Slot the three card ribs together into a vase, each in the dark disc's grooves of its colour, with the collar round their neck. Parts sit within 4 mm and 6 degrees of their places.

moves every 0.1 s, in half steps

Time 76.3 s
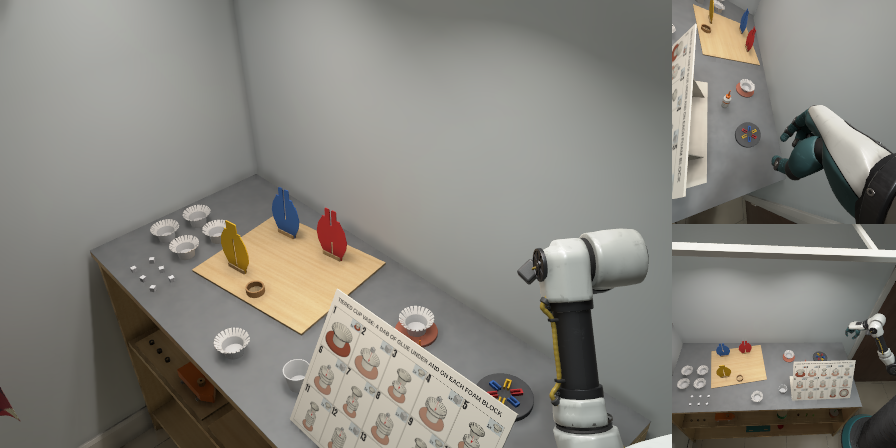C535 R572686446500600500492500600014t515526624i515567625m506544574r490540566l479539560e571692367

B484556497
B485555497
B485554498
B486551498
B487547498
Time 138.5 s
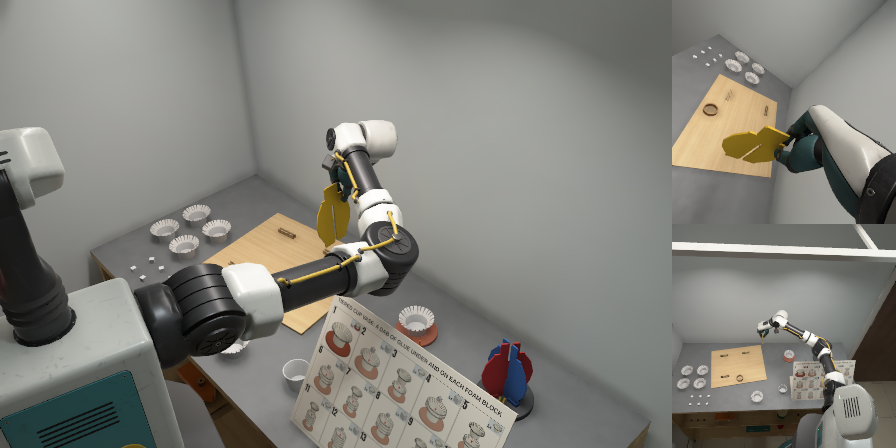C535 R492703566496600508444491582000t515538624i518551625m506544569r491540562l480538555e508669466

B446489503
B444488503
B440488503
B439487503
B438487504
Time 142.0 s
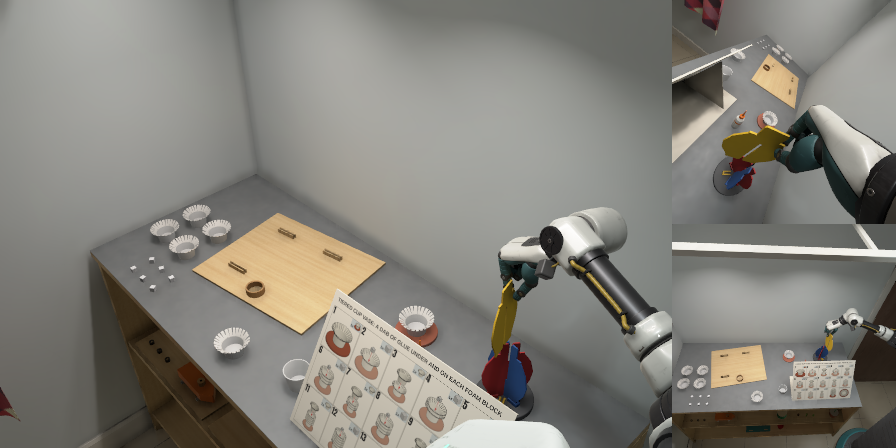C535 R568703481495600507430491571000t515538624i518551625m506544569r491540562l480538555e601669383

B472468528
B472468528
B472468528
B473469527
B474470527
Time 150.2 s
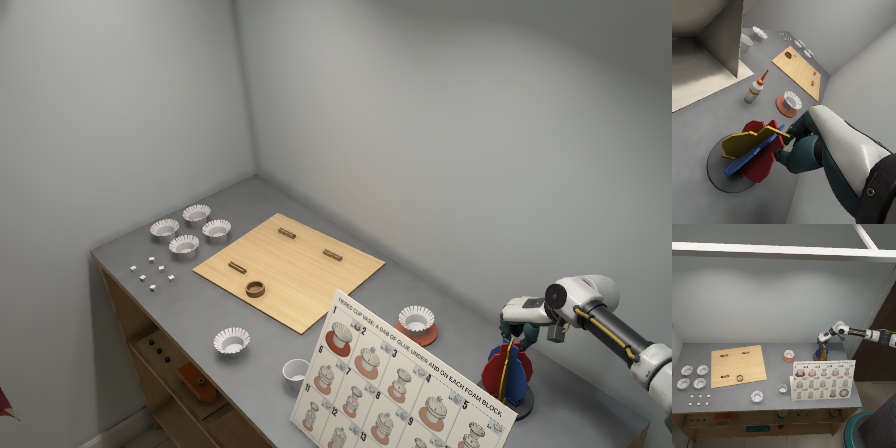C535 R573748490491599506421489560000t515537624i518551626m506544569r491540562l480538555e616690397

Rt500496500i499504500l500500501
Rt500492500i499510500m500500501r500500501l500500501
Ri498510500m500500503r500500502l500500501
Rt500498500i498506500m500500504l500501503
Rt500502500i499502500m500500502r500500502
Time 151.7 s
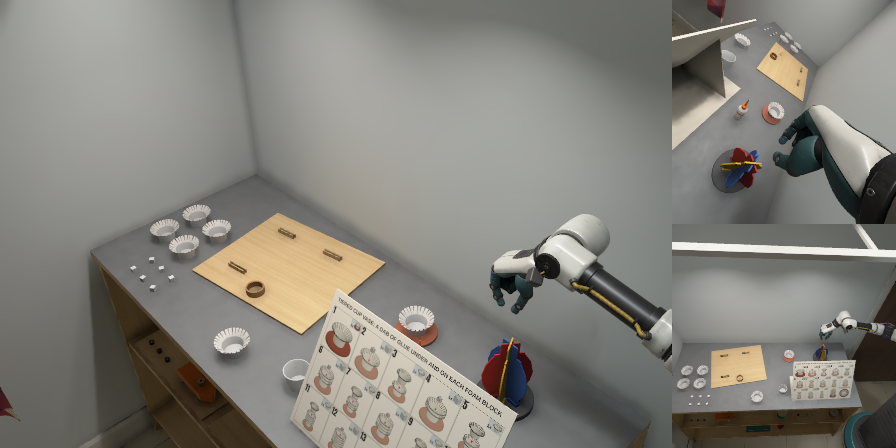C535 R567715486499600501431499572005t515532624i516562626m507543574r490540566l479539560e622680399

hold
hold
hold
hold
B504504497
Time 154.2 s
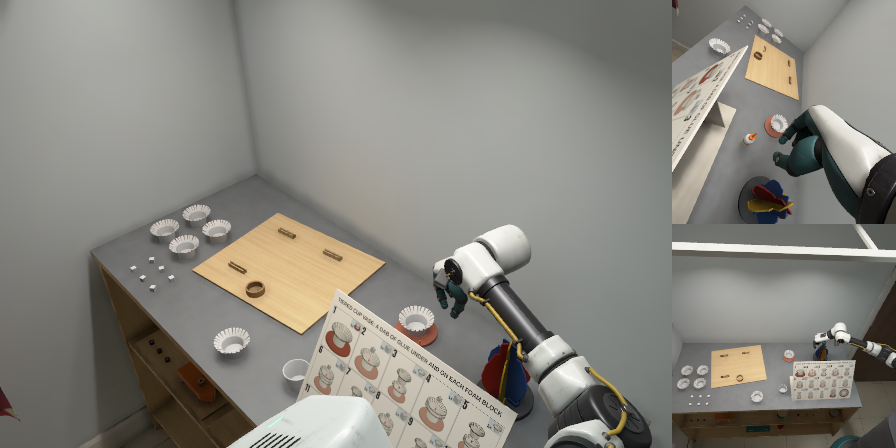C535 R539714484499600500452499588005t515532624i516562626m507543574r490540566l479539560e570681388

B525503504
B529504505
B533504505
B536504505
B540504506
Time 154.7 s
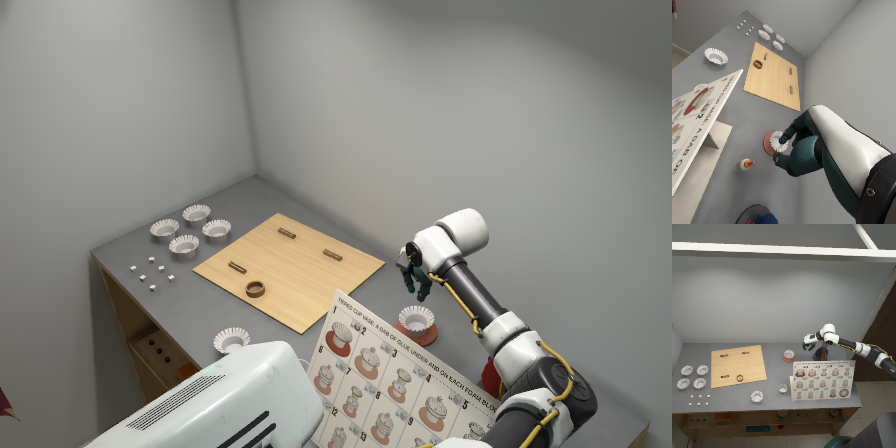C535 R524714497500600500450500587005t515532624i516562626m507543574r490540566l479539560e558681401

B543505507
B546505507
B547506507
B550506508
B551506508
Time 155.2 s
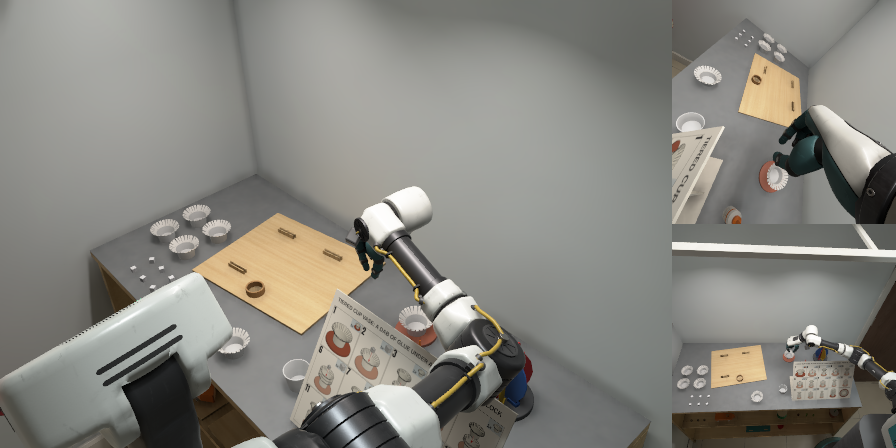C535 R501714516500600500448500585005t515532624i516562626m507543574r490540566l479539560e538681421

B552506508
B553506508
B553506508
B552506508
B551506508
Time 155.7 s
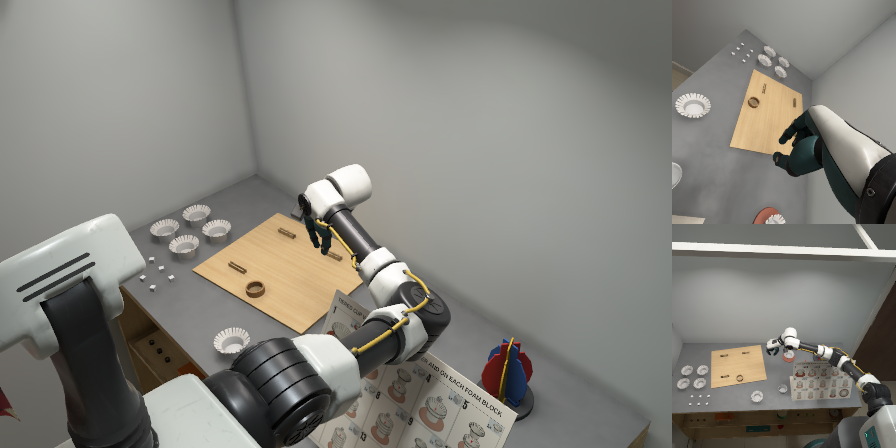C535 R475714538500600500446500584005t515532624i516562626m507543574r490540566l479539560e515681443

B550505507
B549505507
B546505507
B544505507
B541505506
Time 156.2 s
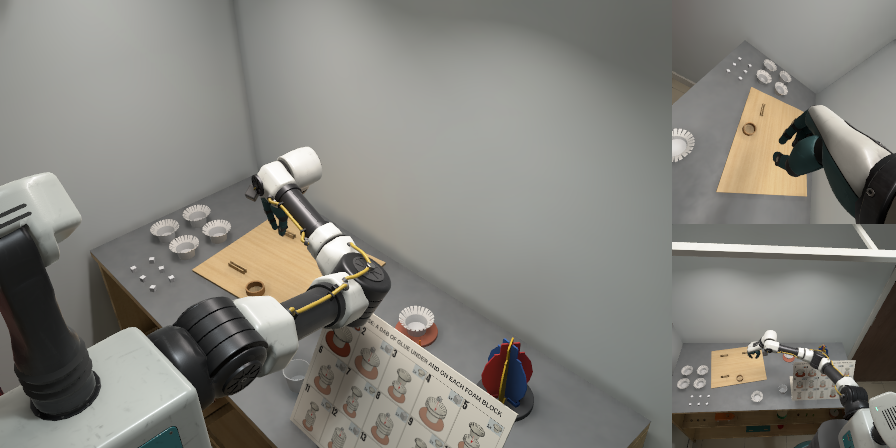C535 R452714556500600500443500582005t515532624i516562626m507543574r490540566l479539560e494681462

B537504506
B533504505
B529503505
B525503504
B521502503
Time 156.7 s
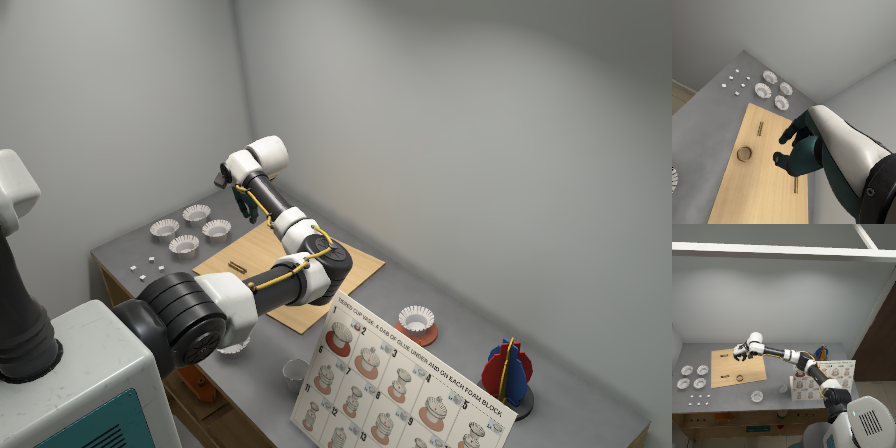C535 R435714568500600500442500581005t515532624i516562626m507543574r490540566l479539560e479681475

B516502502
B511501502
B506501501
hold
hold
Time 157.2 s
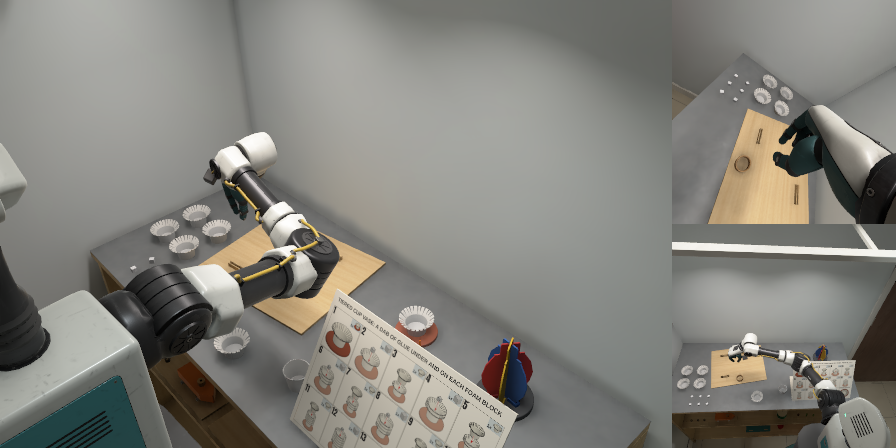C535 R430714572500600500441500581005t515532624i516562626m507543574r490540566l479539560e475680479

hold
hold
hold
hold
hold
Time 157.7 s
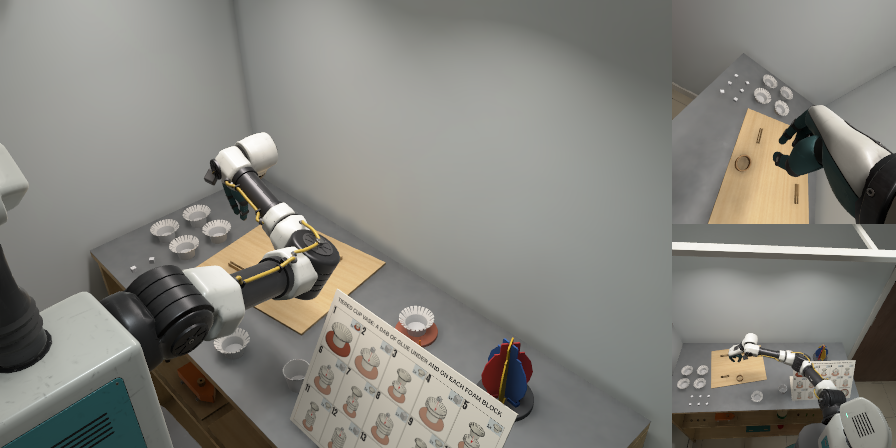C535 R430714571500600500441500581005t515532624i516562626m507543574r490540566l479539560e474681479

hold
hold
R501524497
R500556500
R500586500
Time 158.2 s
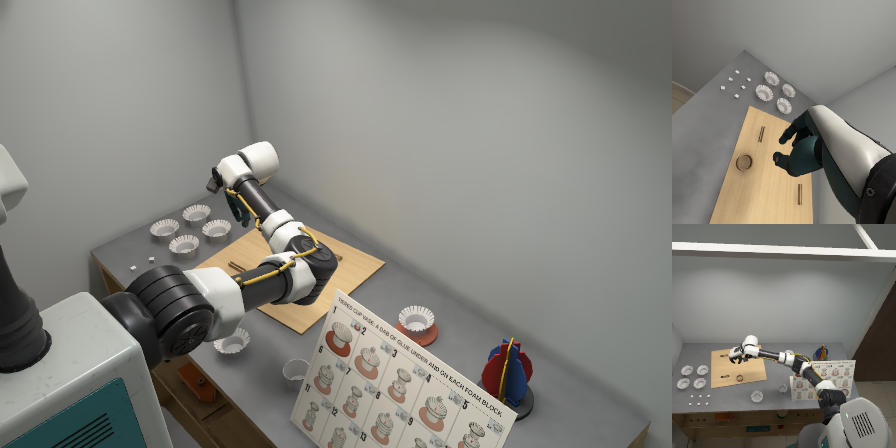C535 R430721572500600500441500581005t515532624i516562626m507543574r490540566l479539560e473683478

R500596500
R502604499
R503606501502502499500
R501606502
R501604502
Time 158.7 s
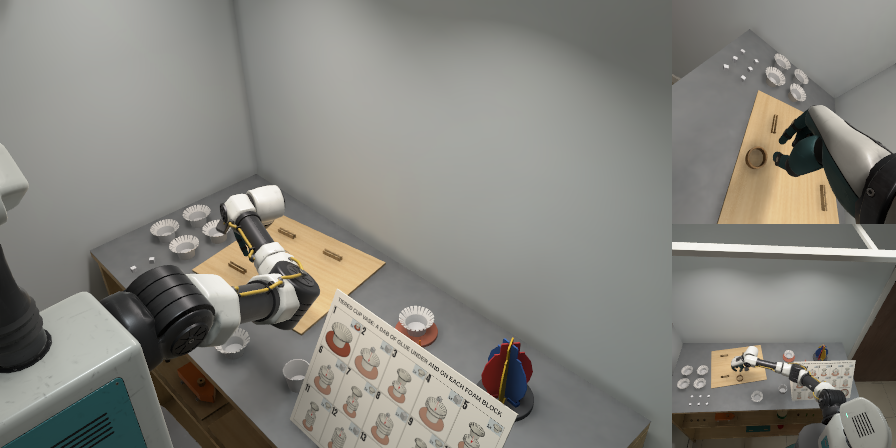C535 R431749573500600500442500581005t515532624i516562626m507543574r490540566l479539560e464695475

R500592500
R500578500
R499546498
R501518497
hold
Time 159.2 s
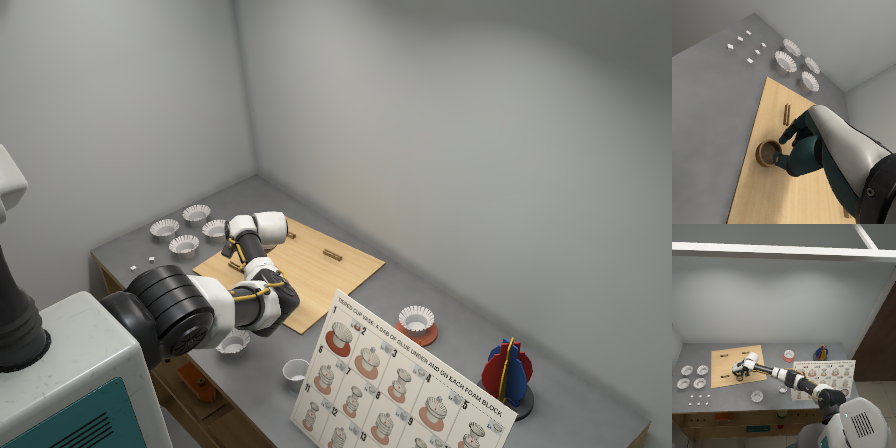C535 R431763573500600500442500581005t515532624i516562626m507543574r490540566l479539560e455699476

hold
hold
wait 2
Rt500495501i500507501m499500504
Rt500482503i501520503m499502520
Rt500467501i503533501m498523541
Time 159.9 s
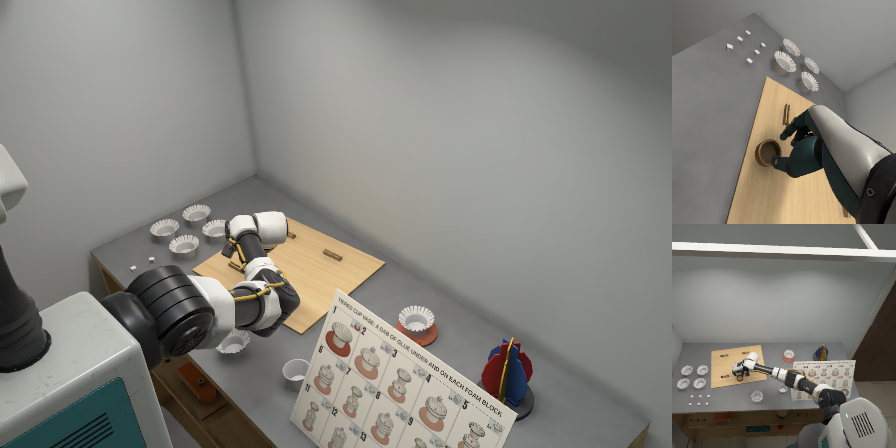C535 R431763573500600500442500582023t515521626i516576628m506543588r490540566l479539560e455699476

Rt500463498i506532498m500555544
Rt500473496i506524496m501554528
Ri505512497m502536508
Rm501517500
hold
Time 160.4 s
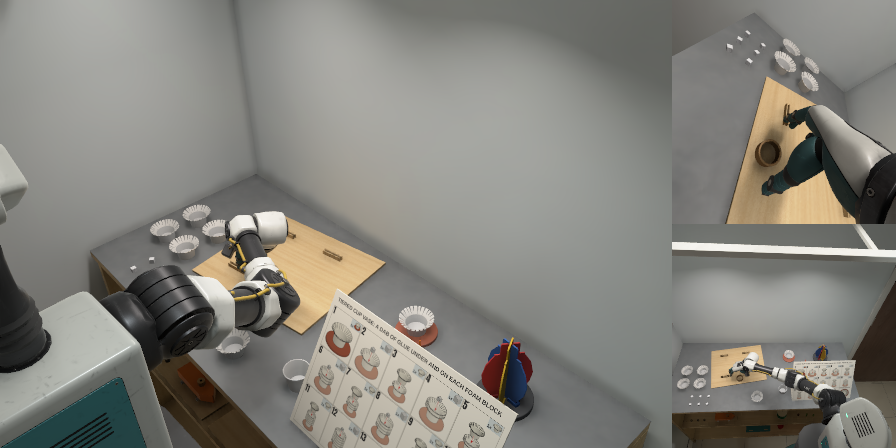C535 R431763573500600500442500582096t515489623i523605624m506604626r490540566l479539560e455699476

hold
hold
R498498496t500517502i500486501m500488500
R498502496
R498506496i500488500m500489500
R500506496t500503500i500497500
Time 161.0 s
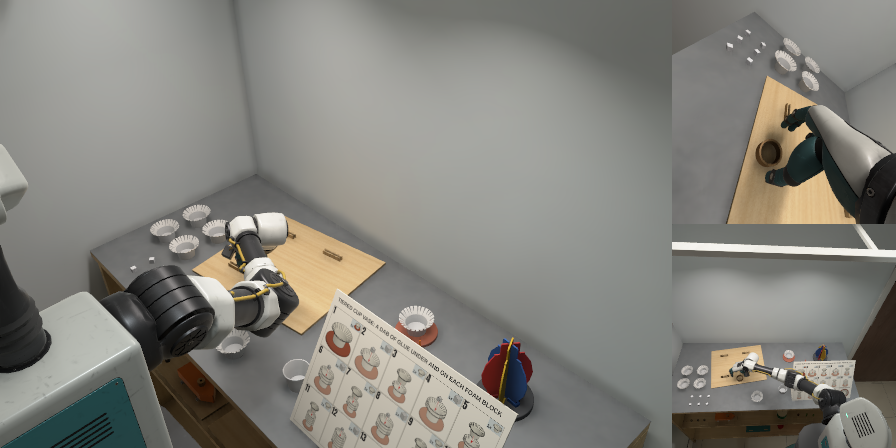C535 R431764573500600500442500582074t515504625i523591625m506594626r490540566l479539560e454699476

R500508494t500502500i500497500m500495500
R500508494m500495500
R500508494i500499500m500499500r500501499
R498506496t500507500i500497500m500498500r500501498l500500498
R498506496t500499500i500499500r500501500l500500499
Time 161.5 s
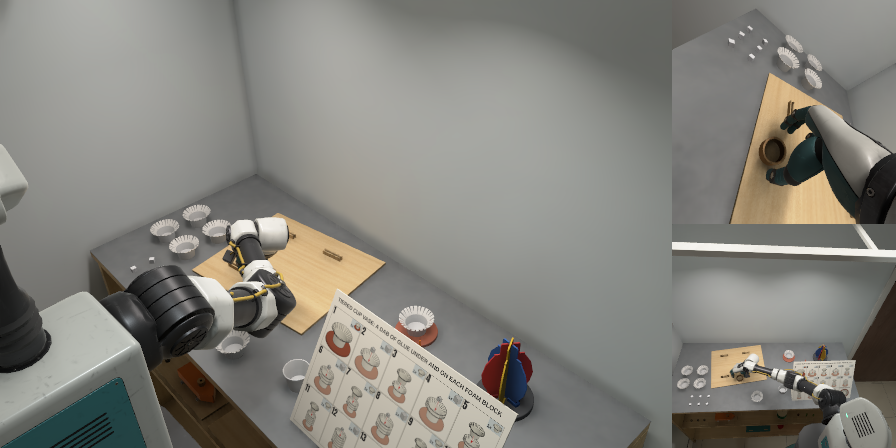C535 R431767573500600500442500582067t515507625i523588626m506590626r490540565l479539559e453700476

R499506498t500503500i500497500m500496500r500500499l500500499
R501506497t500497500i500501500m500499500r500500501l500500501
R500506496
R500506494
R500506496
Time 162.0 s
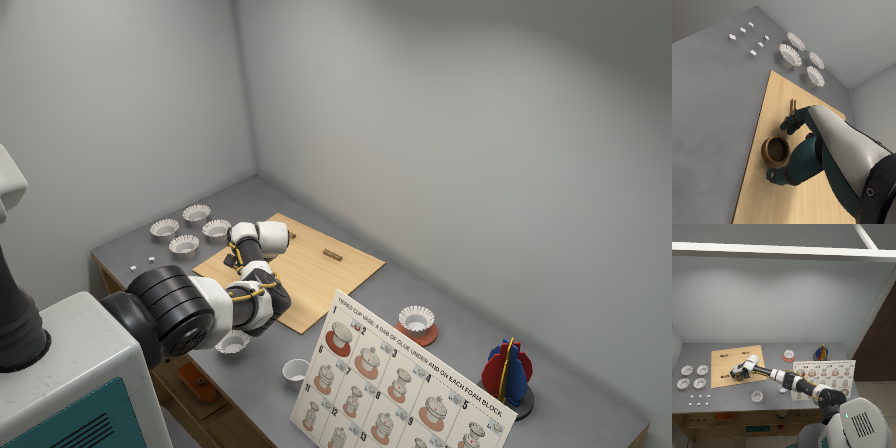C535 R431770573500600500442500581066t515506625i523588626m506587626r490540566l478539560e451700477

R498506496
R498506496
R498504496
hold
hold
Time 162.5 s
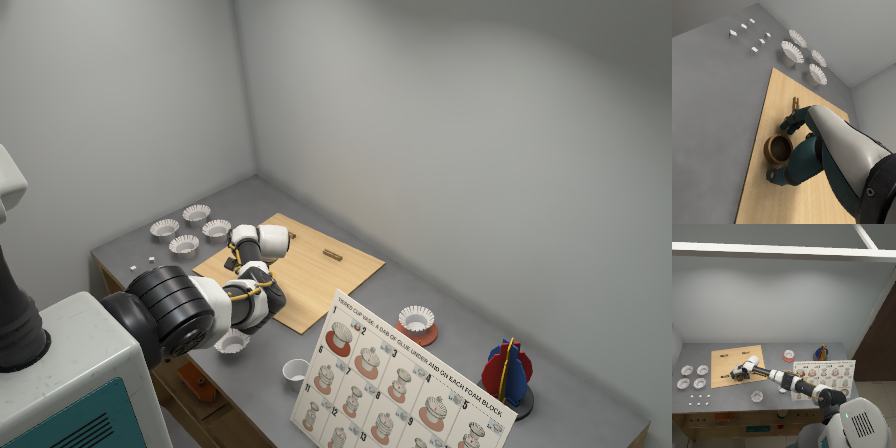C535 R431772573500600500442500582066t515506625i523588626m506588626r490540566l478539560e449699477

hold
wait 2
R500494494
hold
R502494495
hold
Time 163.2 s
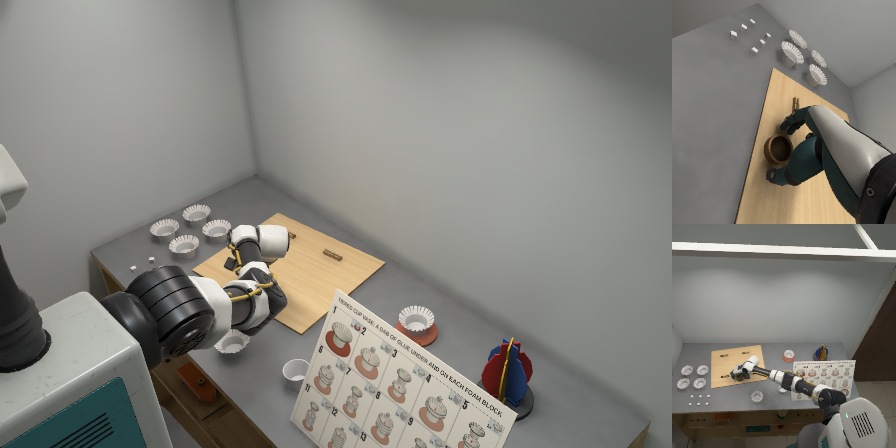C535 R431772573500600500442500581067t515506625i523588626m506588626r490540566l478539560e449700477

hold
hold
Rt500502500i500496500m500495500
hold
Ri500496500m500495500
Rt500502500i500496500m500495500
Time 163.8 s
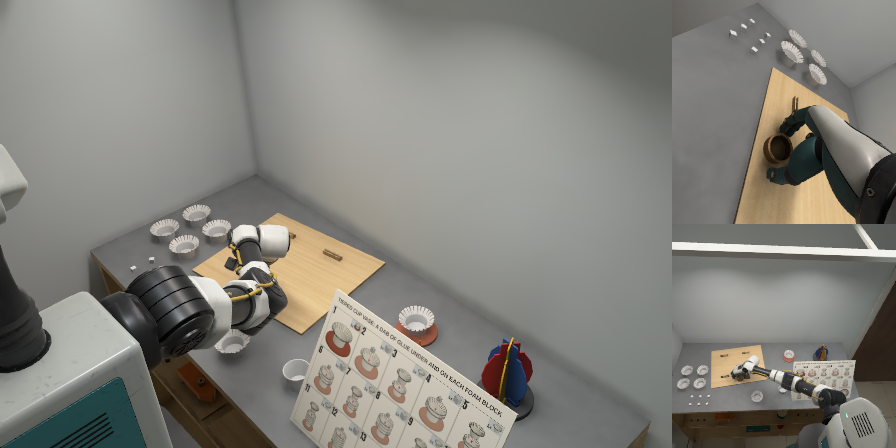C535 R432772573500600500442500582061t515508625i523584626m506583626r490540566l478539560e449700477

Ri500496500m500495500
Rt500502500i500495500m500495500
Rt500502500i500495500m500494500
Rt500503500i500495500m500494500
Rt500503500i500495500m500494500
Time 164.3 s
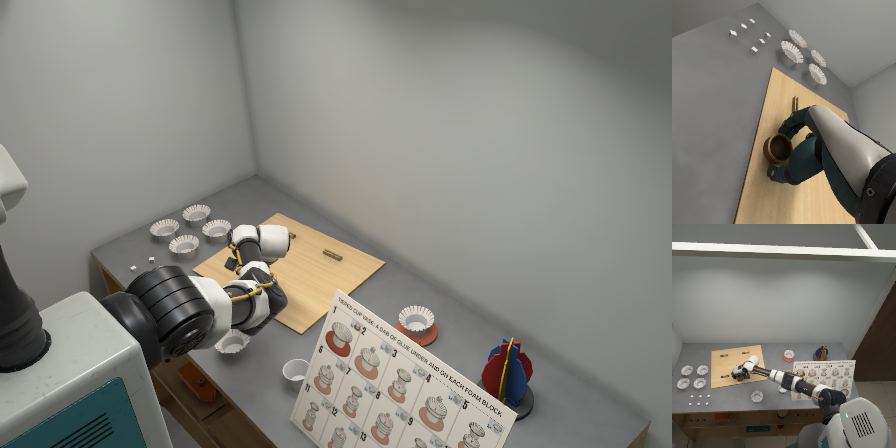C535 R432772573500600500442500582050t515510625i523577626m506574626r490540566l478539560e449700477

Rt500503500i500495500m500494500
Rt500504500i500495500m500494500
Rt500505500i500495500m500497500
Rt500500499i500494500m500500499
Rt500503500i500499500m500497499
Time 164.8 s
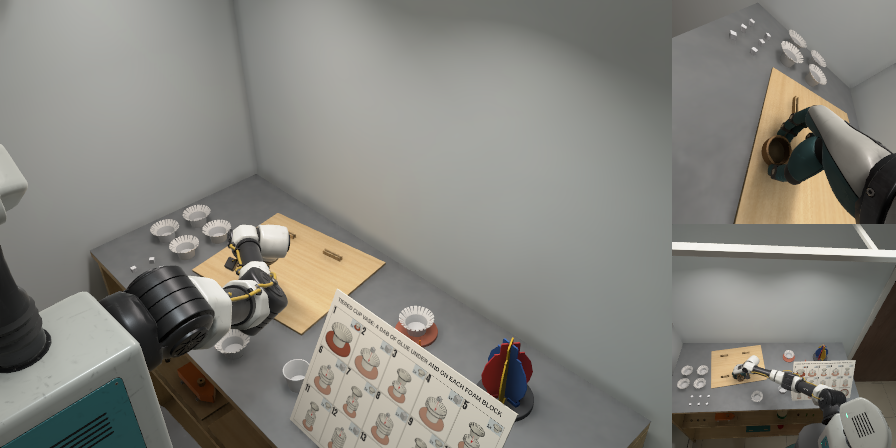C535 R432772573500600500442500582043t515512625i523571626m506569626r490540566l478539560e449700477

Rt501508499i500498499m500495498r500500499l501500499
Rt501514499i500496499m500494499r500500497l501500497
Rt501514498i499495498m500494498
Rt501514498i499493498m500492498r500500497l501500497
Ri499490498r500500497l501501498
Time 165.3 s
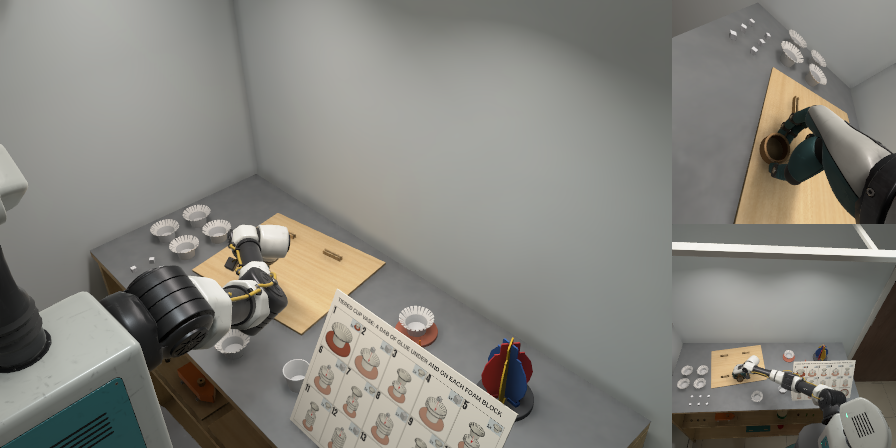C535 R432772573500600500442500582038t515515624i524571625m506566625r490540563l479539557e449700477

Rl501501498
Rt501512499r500500497l500500498
Rt501513499l501498499
Ri499494499
Rm500496499
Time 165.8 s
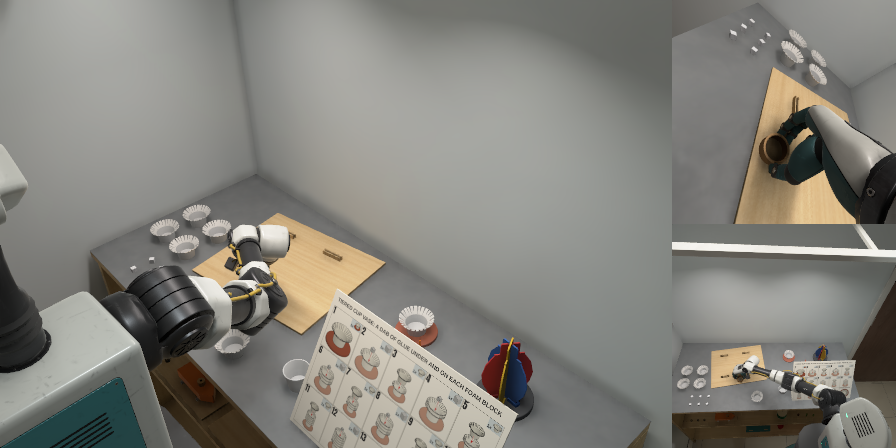C535 R432772573500600500442500582037t515515625i524570626m506565625r490540559l480538554e449700477

Rr500501499
hold
hold
hold
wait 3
R498468496
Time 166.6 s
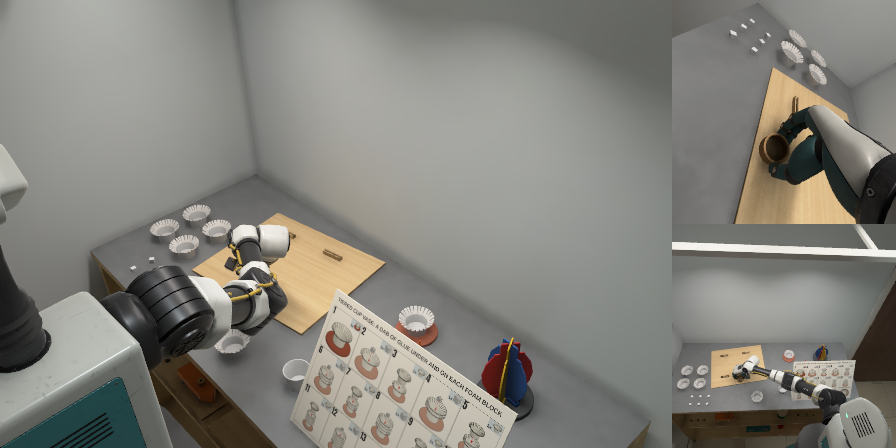C535 R432772573500600500442500582037t515515625i524570626m506565625r490541559l480538554e449700477

R498438496
R502410495
R504400494499502503500
R507392495
R509390496501504502500
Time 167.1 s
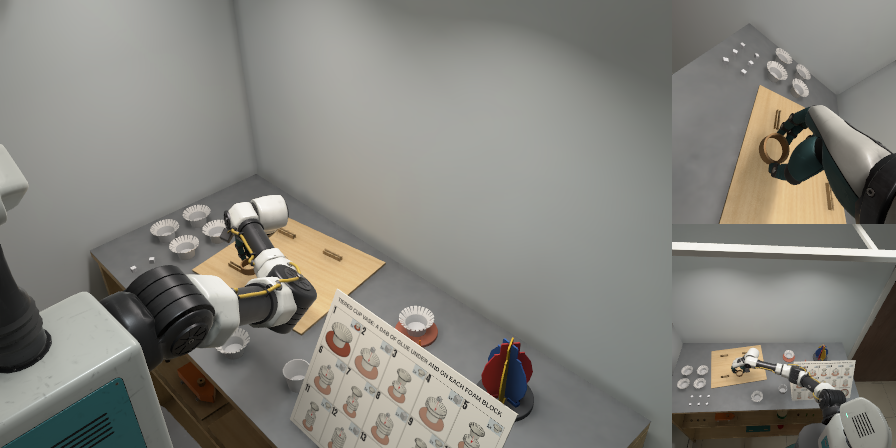C535 R433749573499600500443499582037t515515625i524570626m506565625r490541559l480538554e463697475

R509392496501504502500
R509392496
R509402496501502502500
R507414497501502502500
R505446496
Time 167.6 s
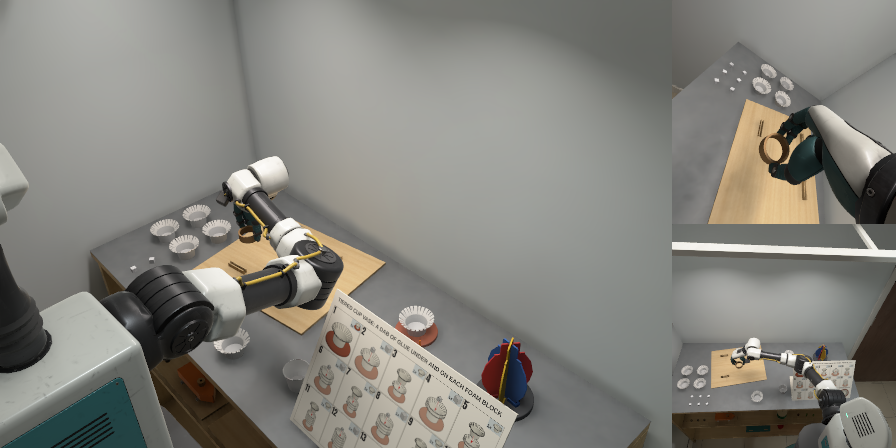C535 R435726572498600501445498584037t515515625i524570626m506565625r490541559l480538554e476684476

hold
hold
hold
hold
hold
R497498499
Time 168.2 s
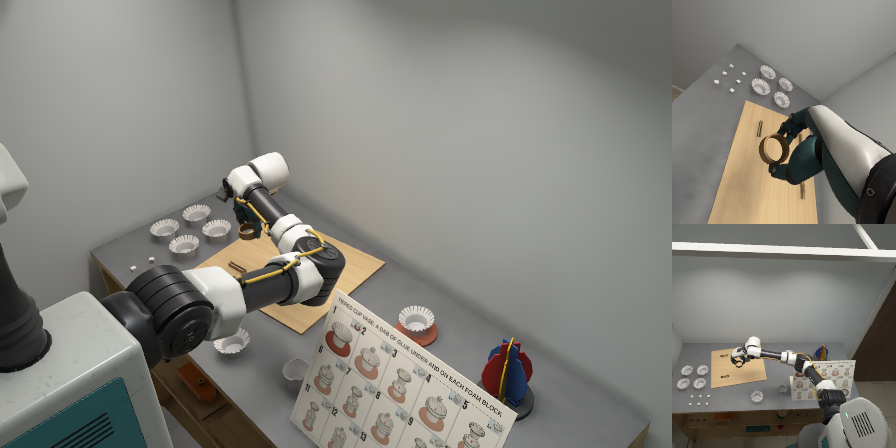C535 R435725572498600501445498584037t515515625i524570626m506565625r490541559l480538554e477683476

hold
hold
hold
hold
B497499493
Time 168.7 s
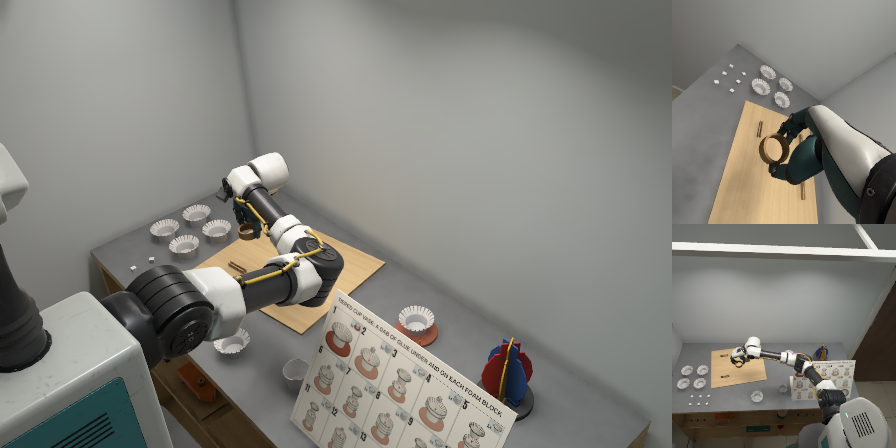C535 R435725572498600501445498584037t515515625i524570626m506565625r490541559l480538554e476683476

B493498482
B487496469
B482495457
B477494445
B473493436
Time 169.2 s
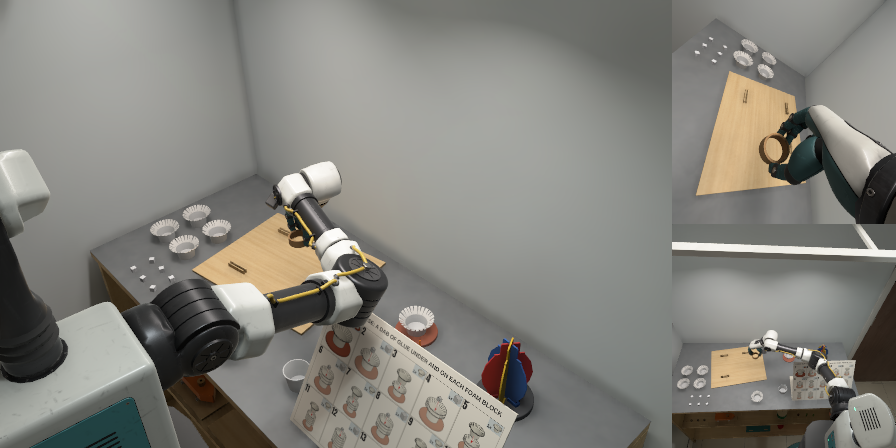C535 R471725561498600501458498591037t515515625i524570626m506565625r490541559l480538554e495683462

B471492430
B469492425
B468493423
B468493422
B468492424
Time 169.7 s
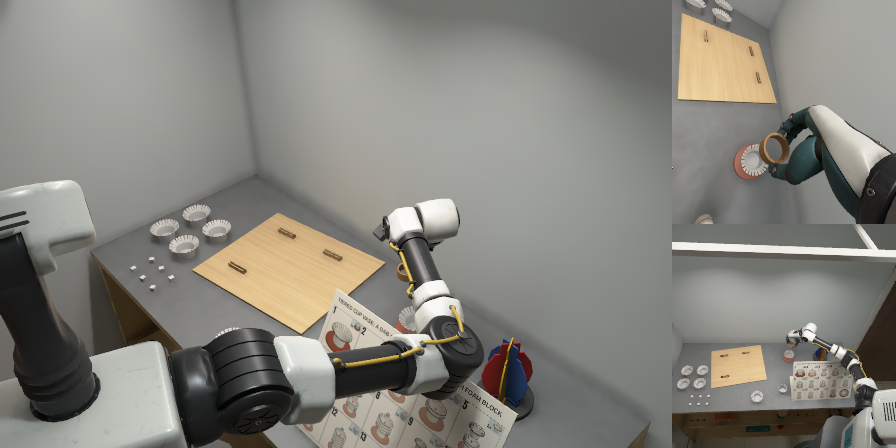C535 R532725524498600502485498599037t515515625i524570626m506565625r490541559l480538554e527683424

B471493430
B474493437
B478494446
B482495457
B487497468
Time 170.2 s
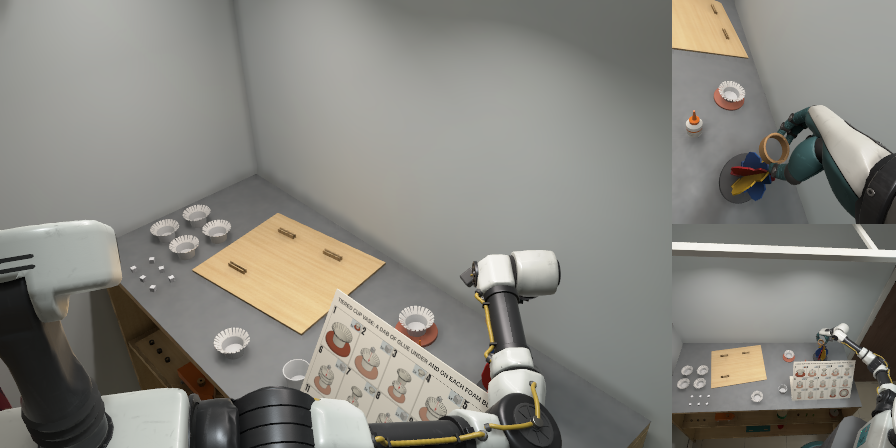C535 R568725487499600502505498600037t515515625i524570626m506565625r490541559l480538554e544683388

B493498482
hold
hold
hold
hold
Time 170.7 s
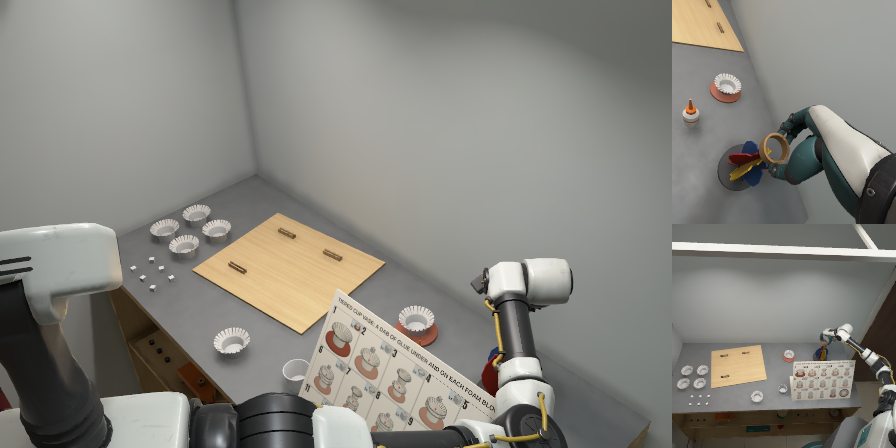C535 R571725485499600502508498600037t515515625i524570626m506565625r490541559l480538554e546683383

hold
hold
hold
R497502497
R498506496
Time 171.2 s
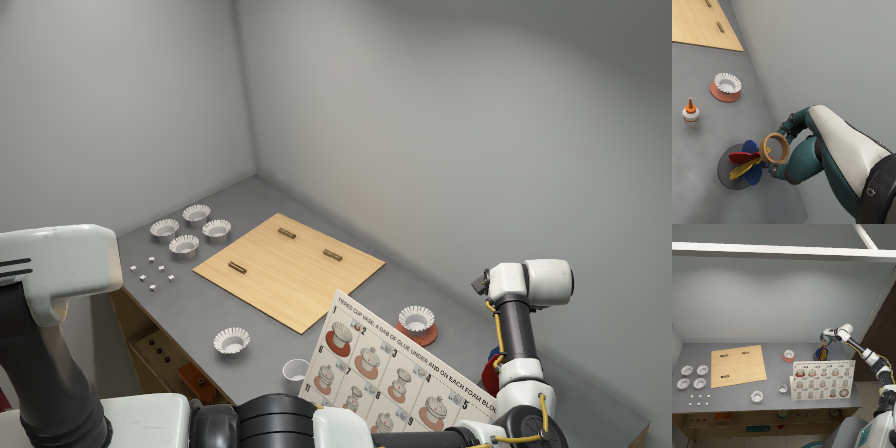C535 R571726484499600502507498600037t515515625i524570626m506565625r490541559l480538554e546683382

R498510496
R500508496
R498508496499500498500
R500508496
R498508496
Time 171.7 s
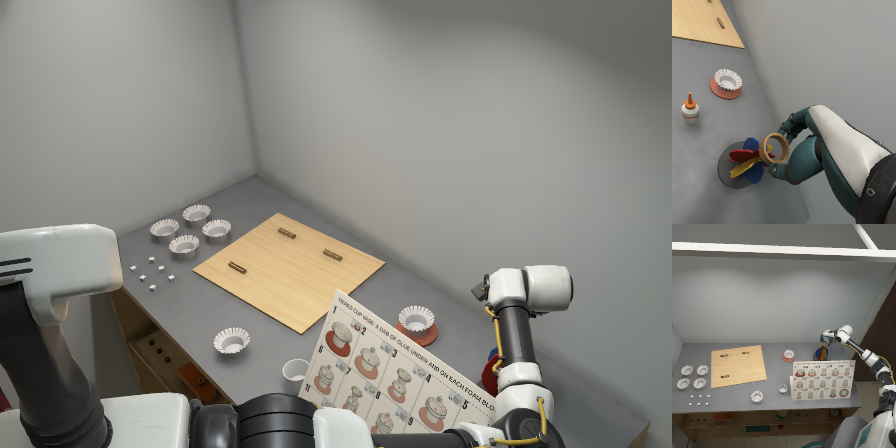C535 R572729483500600502507498600037t515515625i524570626m506565625r490541559l480538554e545684382

R498508496
R498508496
R498508496
R499508498
R499508498
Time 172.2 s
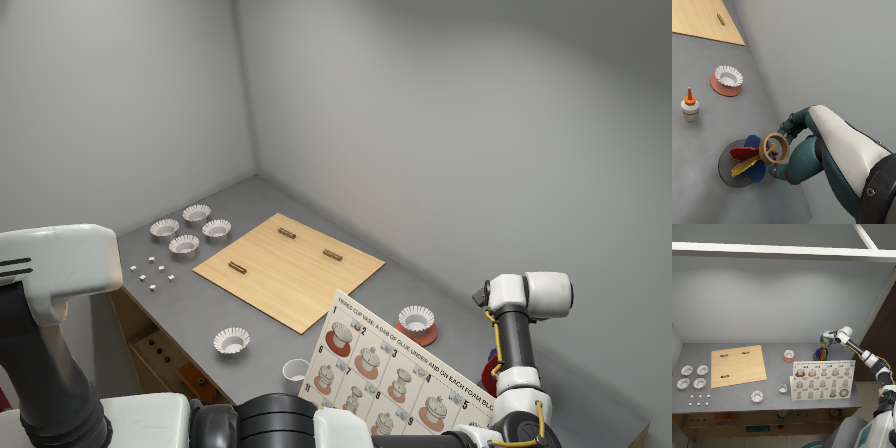C535 R572732483500600502507498600037t515515625i524570626m506565625r490541559l480538554e544686382

R497508499
R497508497
R497508497
R499508498
R497508499
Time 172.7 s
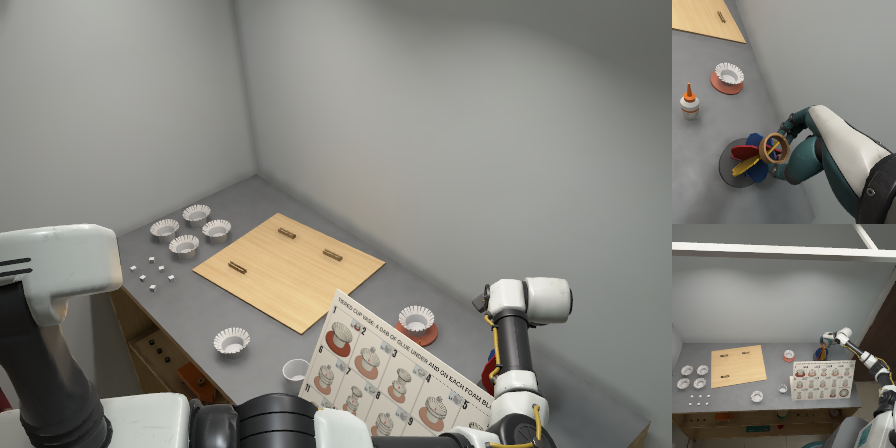C535 R572735483500600502507498600037t515515625i524570626m506565625r490541559l480538554e543687382

R497508499
R497508497
R497508499
R497508499
R497506499
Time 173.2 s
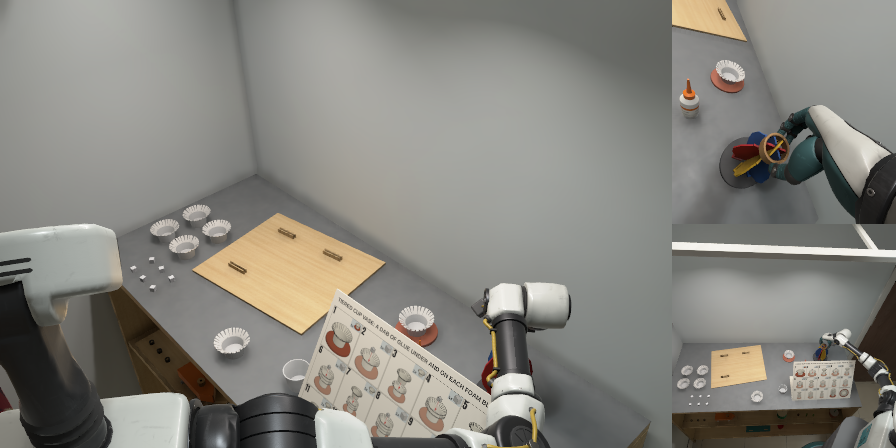C535 R572738483500600502507498600037t515515625i524570626m506565625r490541559l480538554e542689383

R497508497
R497508497
R497508497
R499506498
hold
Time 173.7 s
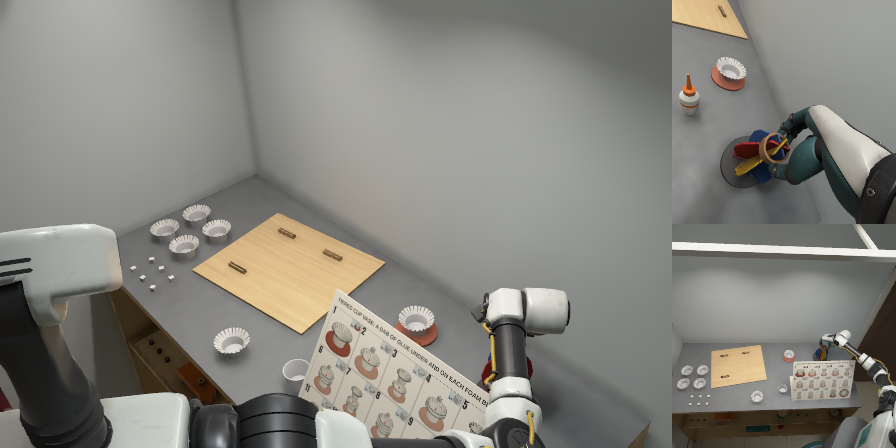C535 R572740483500600502507498600037t515515625i524570626m506565625r490541559l480538554e541690383

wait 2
Rt501508499i499496499m500497499l500500501
Rt500501500i500499500m500499500l500500501
Rt500498500i500502500m500502500l501500500
Rt500496500i500504500m500504500l500500499
Rt500493500i500510500m500512500r500500501l500500501
Rt500483500i500520500m500525500r500500502l500500503
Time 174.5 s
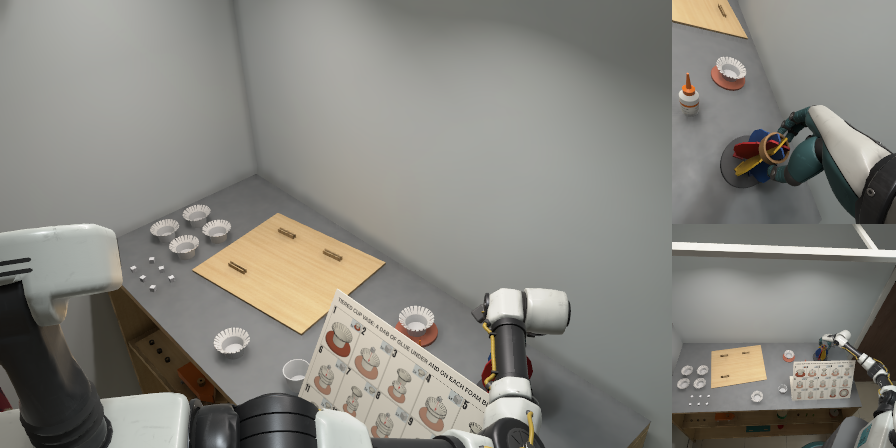C535 R572741483500600502507498600052t515509625i524578626m506574625r490541559l479538555e541690384

Rt500481500i500524500m500528500
Rt500489499i499516499r500500502
Rr500500502l500500502
Rt500501500
Rm500501500r500500502
Rr500500502l500501501
hold
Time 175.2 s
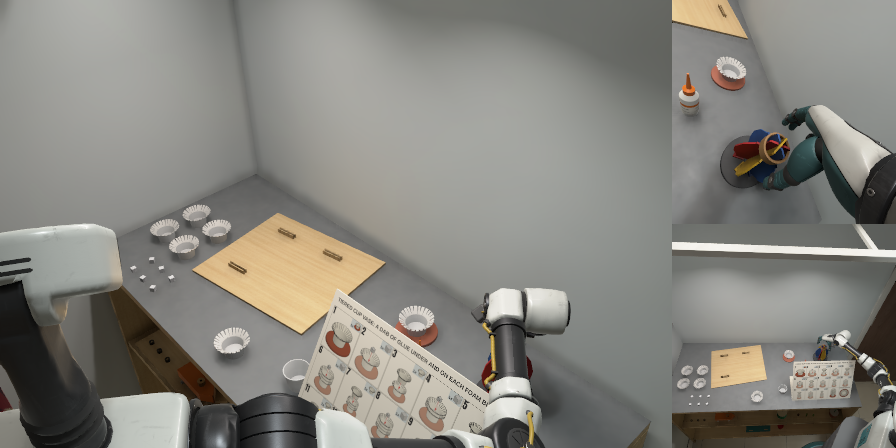C535 R572741483500600502507498600088t515495624i523598625m506598625r490541564l479539559e541690383

Rr500500502l500501501
R497490499
R497480497
R497468497r500499501
R497458497
R497446499
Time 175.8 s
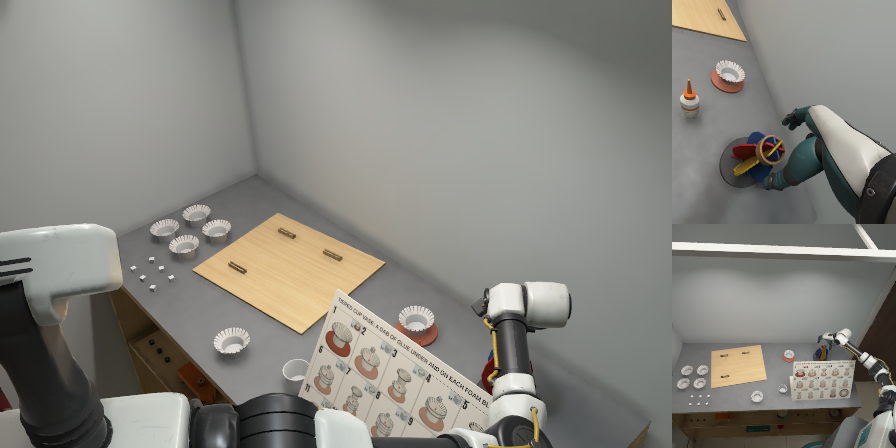C535 R572736483500600502507498600088t515495624i523598625m506598625r490540566l479539559e543688382

R497434499
R497428499
R497432499
R497446499
R497468499
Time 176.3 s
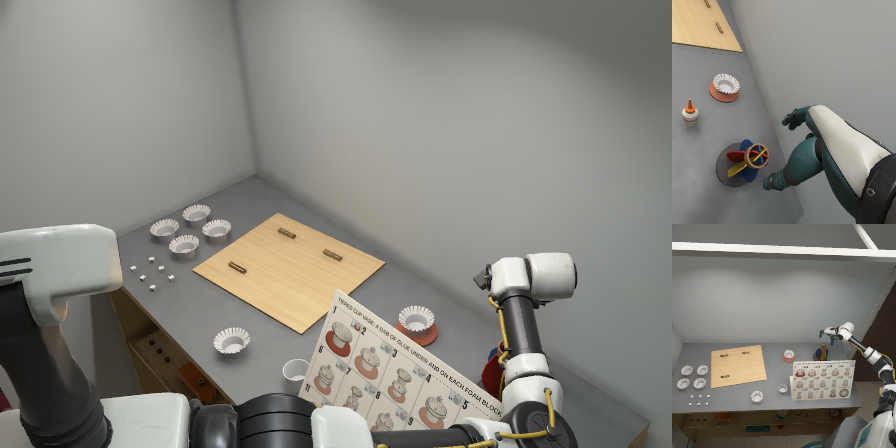C535 R572721483500600502508498600088t515495624i523598625m506598625r490540566l479539559e548679381

R497486499
hold
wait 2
R497496497
hold
hold
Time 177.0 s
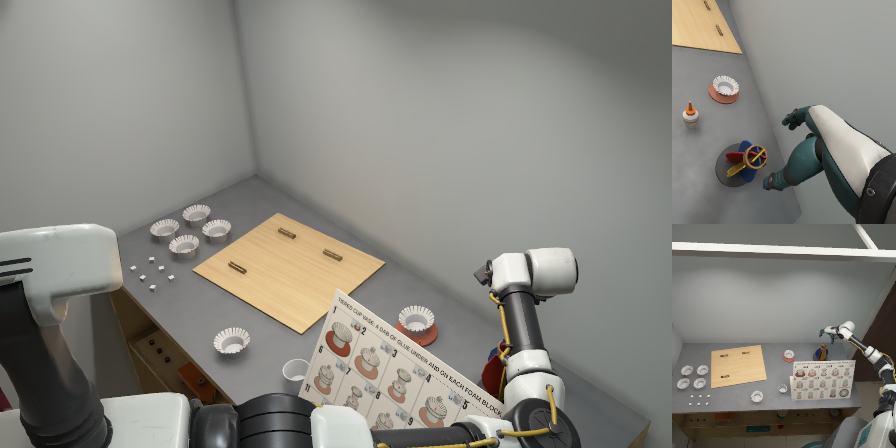C535 R572719483500600502507498600088t515495624i523598625m506598625r490540566l479539559e548679381

hold
hold
hold
hold
hold
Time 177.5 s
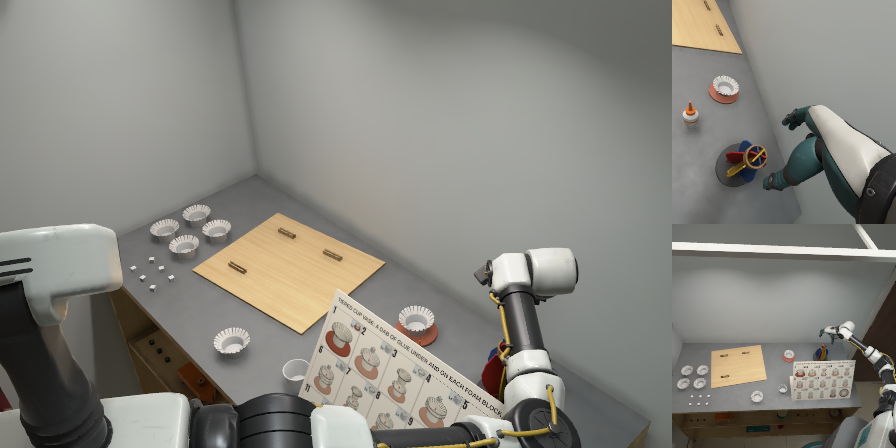C535 R572719483500600502507498600088t515495624i523598625m506598625r490540566l479539559e548679381

hold
hold
hold
hold
hold
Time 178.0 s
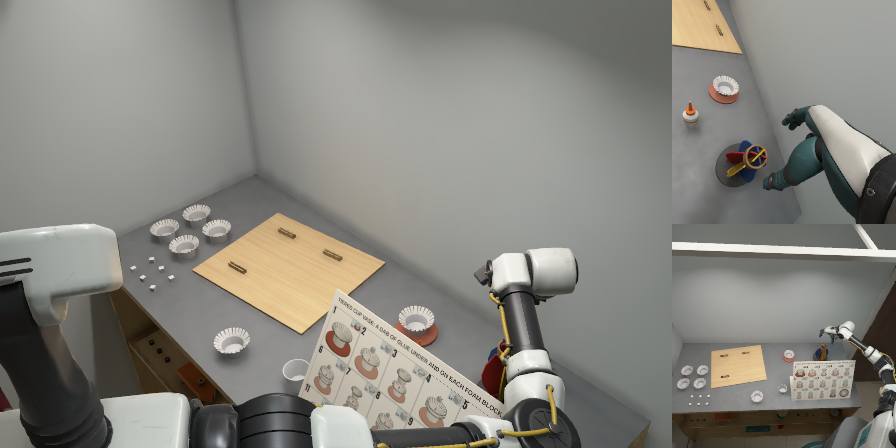C535 R572719483500600502507498600088t515495624i523598625m506598625r490540566l479539559e548679381

done
